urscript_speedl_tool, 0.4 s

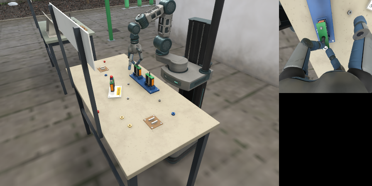R -46 607 1260, 0 100 0, -90 0 43, 10, tips 0 -15 157, 101 0 154, 0 14 157, -104 0 153. Base. Camera 732, -1 58 81, 100 2 0

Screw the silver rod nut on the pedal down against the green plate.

speedl(in_tool([-0.001, 0.000, -0.001, 0.00, 0.00, -1.20]), a=5)
rq_move(228)
set_thumb([0.000, -0.018, 0.004])
set_index([0.005, 0.000, -0.003])
set_middle([0.000, 0.024, 0.008])
set_ring([0.000, 0.000, 0.000])
set_base([0.000, 0.000, 0.000])
